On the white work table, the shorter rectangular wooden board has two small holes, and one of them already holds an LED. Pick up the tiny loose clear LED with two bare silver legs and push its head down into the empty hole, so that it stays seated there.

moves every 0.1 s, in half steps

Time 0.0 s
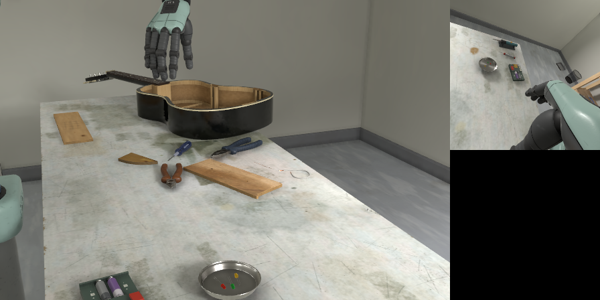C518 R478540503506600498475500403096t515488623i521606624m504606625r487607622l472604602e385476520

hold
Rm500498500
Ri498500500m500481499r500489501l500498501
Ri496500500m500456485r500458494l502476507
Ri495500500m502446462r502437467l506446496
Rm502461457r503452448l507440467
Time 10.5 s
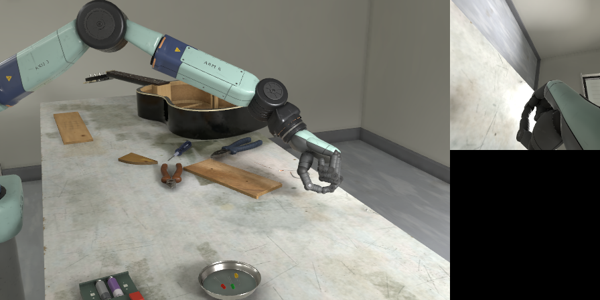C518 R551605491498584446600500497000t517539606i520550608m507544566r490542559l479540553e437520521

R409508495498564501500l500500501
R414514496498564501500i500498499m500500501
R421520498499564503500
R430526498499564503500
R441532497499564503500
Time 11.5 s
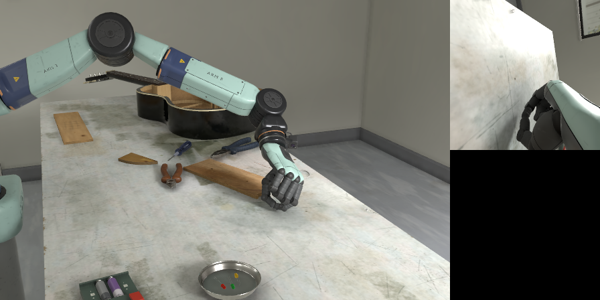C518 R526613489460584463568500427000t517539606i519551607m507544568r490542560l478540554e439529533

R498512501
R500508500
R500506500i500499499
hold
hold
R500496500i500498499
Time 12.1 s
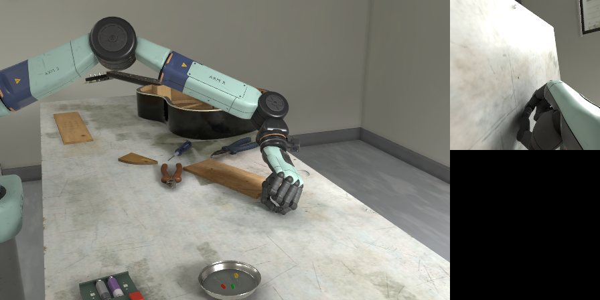C518 R526615489459584464566500425000t517539606i519551607m507544568r490542560l478540554e439531532

R500490500500496500500t501500499i500501500m500500502r500499502l501500501
R505478502500480500500t500496500i499507501m500501503r500500502l500500503
R512468503500462500500t500493502i499511501m499501504r500501503
R525464506500448500500t500493501r500500503
R537468507502440499500t500496500i499505500m500500502l500500502
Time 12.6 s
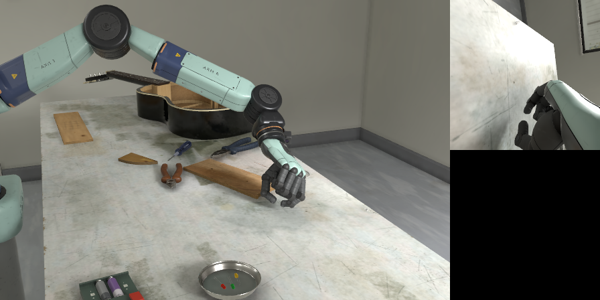C518 R529610490467584456580501440006t517532607i518561608m506545572r490541564l478540557e436525533

R552472506501438497500m500500502
R564476505501438497500r500499501
R574480507501438497500m500499501r500499501l501499501
R582484505502438499500m500499501r500499501
R588490504502436499500
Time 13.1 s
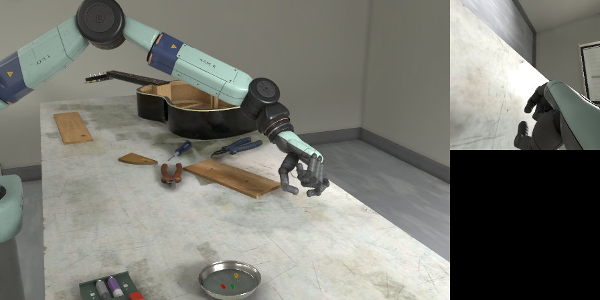C518 R543606491489584447598501480007t517531606i518562608m506544574r490540566l479539559e435519528

R595494504502436499500
R597500503502436499500
R597502503504438498500
R591508501504438498500
R587510501504438498500
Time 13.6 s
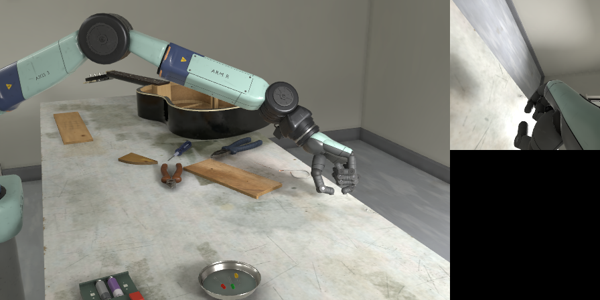C518 R563606492511585448597501523006t517531606i518562608m506544574r490540566l479539559e441525510

R579514498504438498500
R572518497504438498500
R559522494504438498500
R545526492504440498500
R528524489502448499500
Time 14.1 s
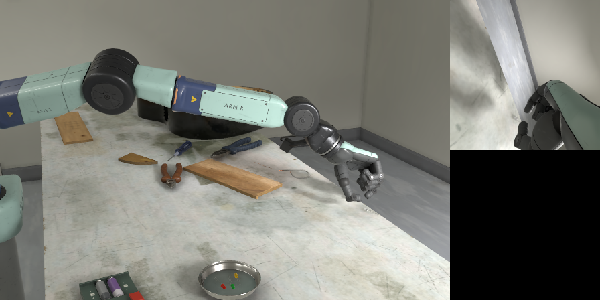C518 R577610493532585459579501562006t517531606i518562608m506544574r490540566l479539559e446544492

R515522490502458499500
R507516492502474499500
R503510496502486499500
hold
hold
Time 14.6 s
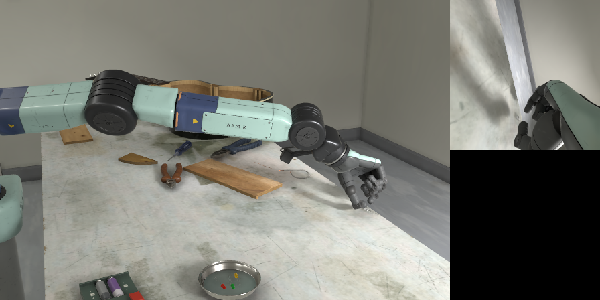C518 R578613492538586465568500573006t517531606i518562608m506544574r490540566l479539559e447554488

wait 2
R499502498
R499506498
R501508497
R502510499
R500508500
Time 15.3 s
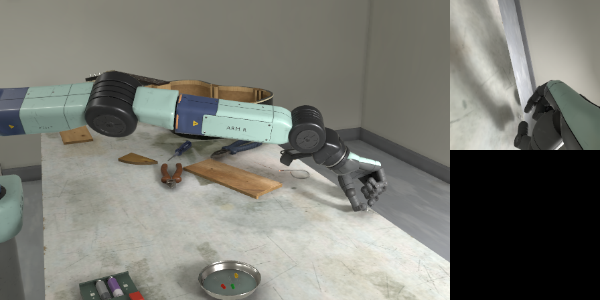C518 R578614491538586465568500573006t517531606i518562608m506544574r490540566l479539559e447555488

R500508500
R500506500
R500506500
R500506500
R500508500
R500508500
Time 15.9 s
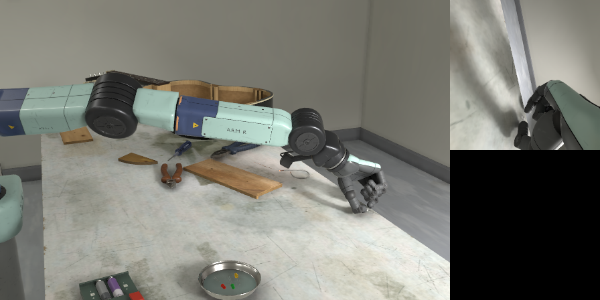C518 R578615492538586465568500573006t517532606i518562607m506544574r490540566l479539559e447556488

R500500500
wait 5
Rt500505500i500495500
hold
R501500502i501495500
Ri501495500
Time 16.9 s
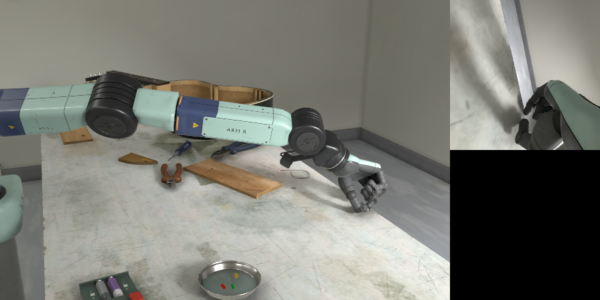C518 R578615492538586465568500573000t517536606i519557608m506543574r490540566l479539559e448556488

Rt500501500i501495500
Rt500501500i500495500
Rt500499500i500499500
R500502500t500502498i500497498m500500498r500501498l500500499
R500504500m500500497r500500497l500500497
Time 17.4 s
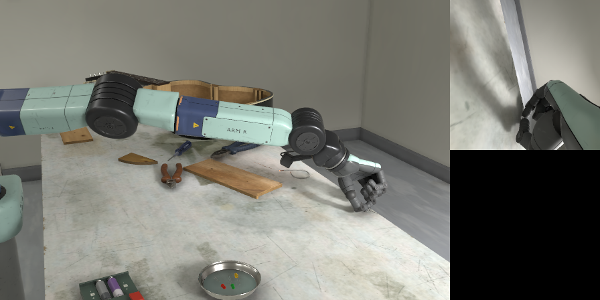C518 R578615492538586465568500573000t517537606i519553607m506543573r490540565l479539559e448556488

R500504500t500502499i500498499m500500497r500500497
R500506500m500500497r500500497l500500498
R500508500501500502500m500500497r500501498l500501498
hold
R500506500r500501499
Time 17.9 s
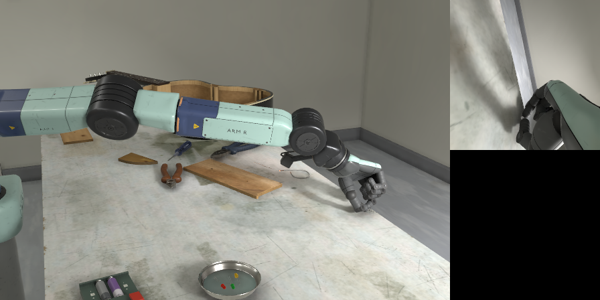C518 R578615492538586465568500573000t517537606i519553607m506544569r490541561l478540555e448557488

Rt501503499i500498500m500500499r500501499l501500499
Ri501497500m500500498r500501498
Rt501504498i501497499m500500497l500501498
Rr499500498
Rm500501498
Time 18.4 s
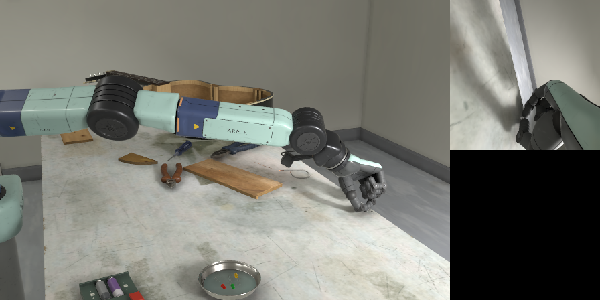C518 R578615492537586465568500573000t517537606i520553607m506544566r490542558l478541553e448557489

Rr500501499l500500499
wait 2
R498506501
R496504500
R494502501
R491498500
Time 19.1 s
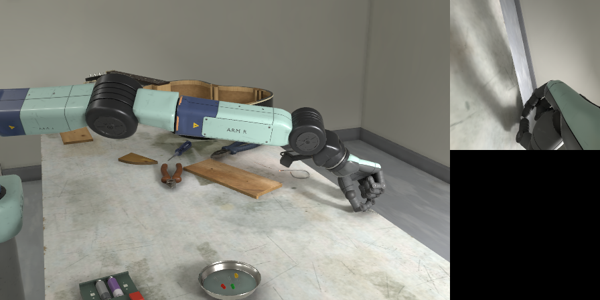C518 R578615492537586465568500573000t517537606i520553607m506545565r490543558l478541552e448556488

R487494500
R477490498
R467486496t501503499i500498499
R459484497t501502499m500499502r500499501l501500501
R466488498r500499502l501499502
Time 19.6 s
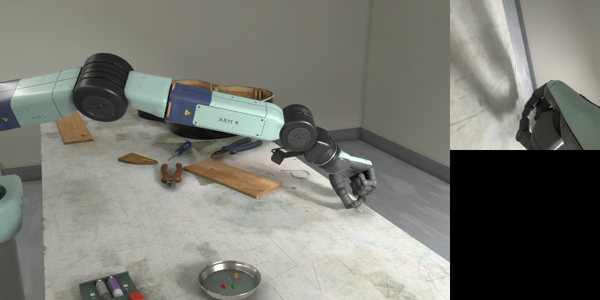C518 R572613492537586465568500573000t518538605i520551607m506544566r490542558l479541553e445545482

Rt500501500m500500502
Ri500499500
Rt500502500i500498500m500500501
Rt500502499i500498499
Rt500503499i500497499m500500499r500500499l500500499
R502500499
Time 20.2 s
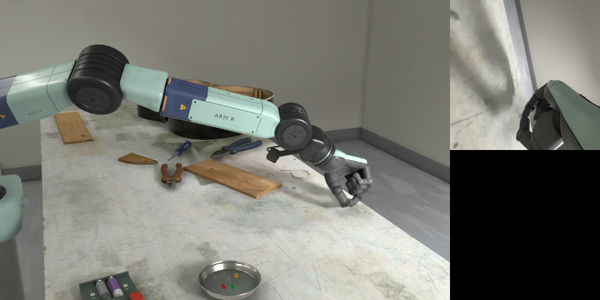C518 R571612491537586465568500573000t518539606i519551607m506544567r490542559l479540554e443541480

R506500499502498504500t500499500i500502500m500500502r500499501l500500501
R513502498504496505500t500495502i499508500m500500502r499500503l500499504
R516502497505494506500t500493501i499511500m500498505r500500504l500499503
R516504497508494507500m500498504r500500502
R516502497508494507500m500499503r500500502l500500502
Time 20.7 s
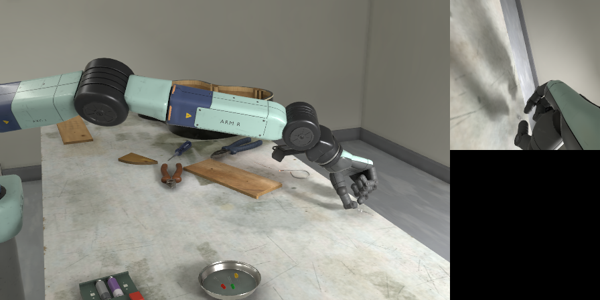C518 R573613491535588469566500575004t518532607i518561607m506542572r490541563l478539557e445547481

R514502496507494506500m500501503r500500502
R509502496r500500502
Rl501500501
Rr500499501l501500501
Rr500499501
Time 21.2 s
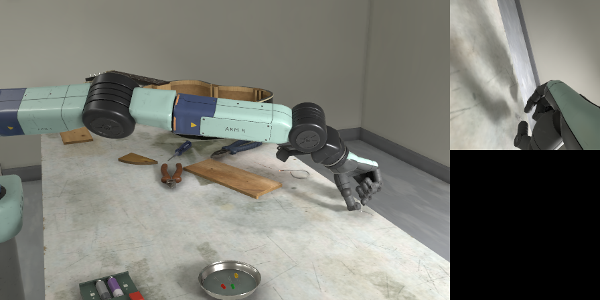C518 R574613491534590472564500577006t518532607i518562608m507543574r490540566l479539559e447555485

R500500500
hold
R500502500
R500506500499500503500
R500510500
R501510502
R500508500
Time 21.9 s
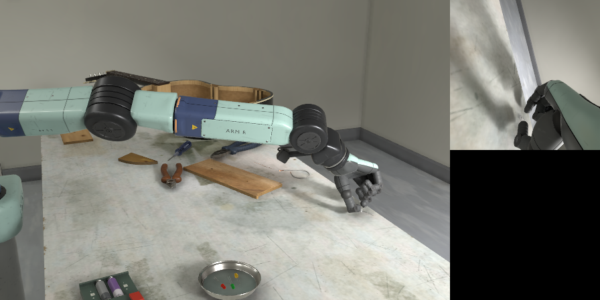C518 R575614491533590472564501577006t518532607i518562608m507543574r490540566l479539559e447557486

R500508500
R500508500
R500508500
R500506500
R500508500
hold
R500500500i499501501
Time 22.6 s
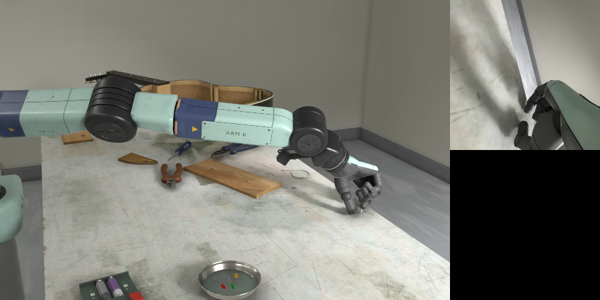C518 R575615491533590472564500577006t518532606i518562607m507543574r490540566l479539559e447558486

Rt500499500
hold
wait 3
Rt500504500i500496500
Rt500505500i501495500
R498502501
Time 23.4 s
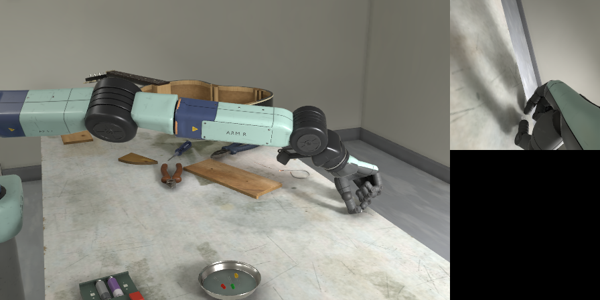C518 R575615491533590472564501577001t518535606i518559608m507543574r490540566l479539559e447558486

Ri501495500
Rt500501500i500495500
Rt500501500
Rt500498500
Rt500501499i500498499m500500499r500500499l500500499
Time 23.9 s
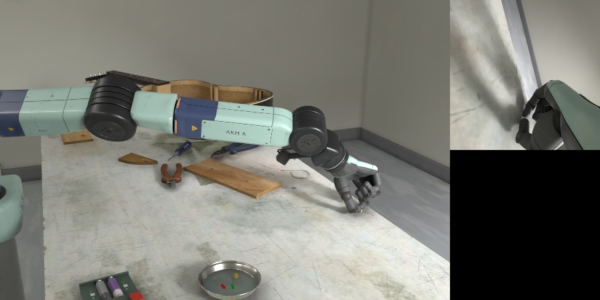C518 R574615491533590472564501577000t517536606i519554607m507543574r490540566l479539559e447557486

Rt501503498i501497498m500500497r500500497l500500497
Rm500500497
Rt500502499i500498500m500500497r500500497l501500497
Rm500500497r500500497
Ri500499500m500500497l500501498
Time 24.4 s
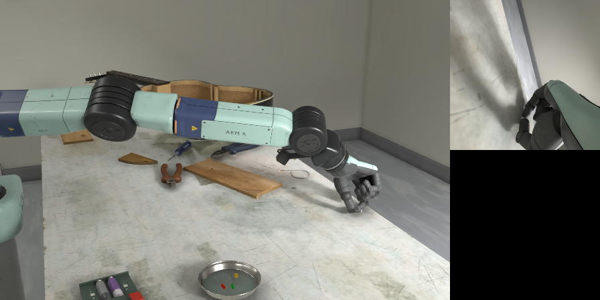C518 R574615491533590472564501577000t518536606i519552607m507543569r490540561l479539555e447557486

Rr500501498
Rt500503499i500498500m500501498l500501499
hold
hold
Rt501504498i501497499m500500499r499501499l500500499
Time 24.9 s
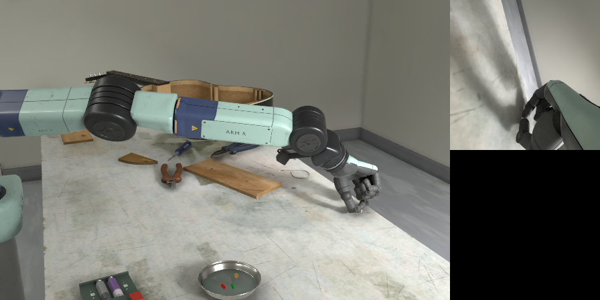C518 R574615491533590472564501577000t517536606i519552607m507544567r490541560l479541554e447557486

Rt501505498
Rm500500498r500501498
Rl500501499
hold
R497500499
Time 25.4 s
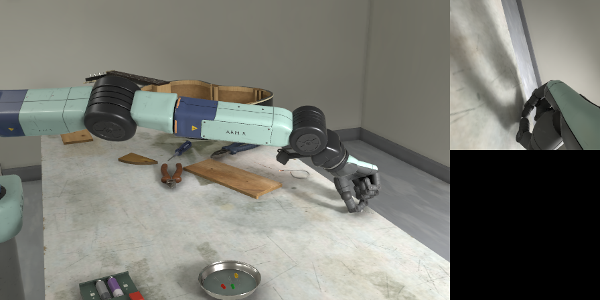C518 R574615491533590472564500577000t518537606i520552608m507544565r490542558l478541552e447557486

R496500500500502500500
R496500500500506500500
R498500501500512500500
R498500501500520500500
R495500503500528500500
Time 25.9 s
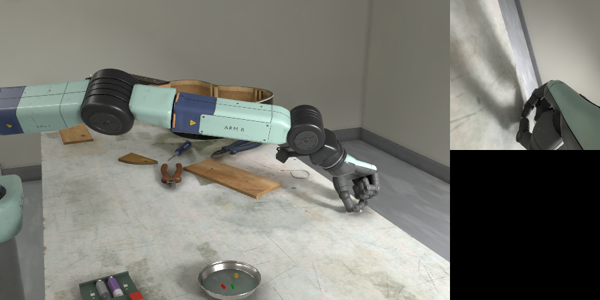C518 R574615491531590469570501572000t518537606i520552608m507544565r490542558l478541552e447553485

R488500503500538500500
R481500502500544500500
R474500501500546500500
R467500500500548500500i500496497
R462500500500548500500
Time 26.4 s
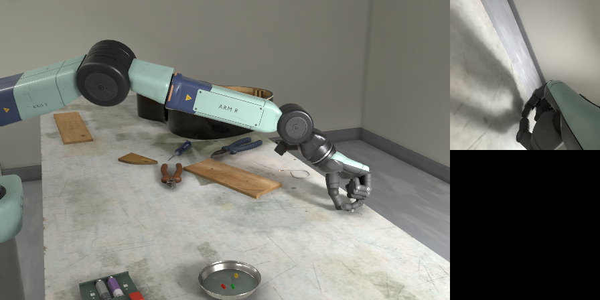C518 R569615491520590462588501547000t517537606i519552607m507544565r490542558l478541552e445539489

R458500500500546500500
R457500498500544500500
R457500498498542501500
R457500498498542501500
R457500498498540501500
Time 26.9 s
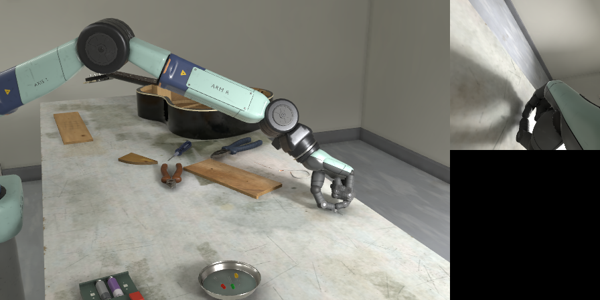C518 R560615491508590457598501519000t517537606i519552607m507544565r490542558l478541552e442528503

R457500498499540498500
R455500499500538500500
R455500499500538500500
R457500498498536501500
R457500498498536501500
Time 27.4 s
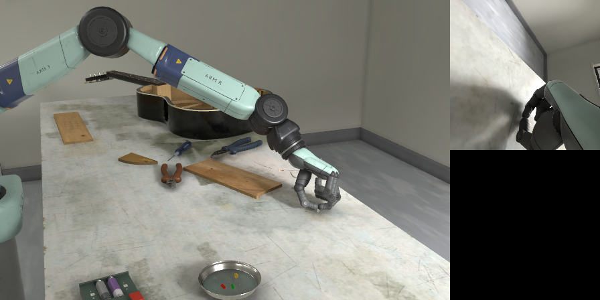C518 R550615491496590457600500493000t518537606i519552607m507544565r490542558l478541552e439523516

R458500500498538501500
R455500499500538500500
R456500501500540500500
R457500498498540501500i501497500
R457500498498544501500
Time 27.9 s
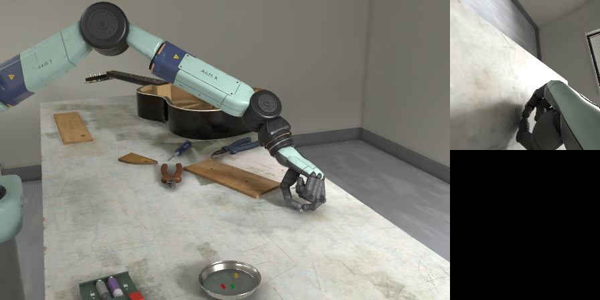C518 R541615490485590459594500466000t518537606i520552607m507544565r490542558l478541552e437522526

R459500497498546501500
R460502499500546500500
R464502499500548500500
R471502499501548502500
R477502498499548503500
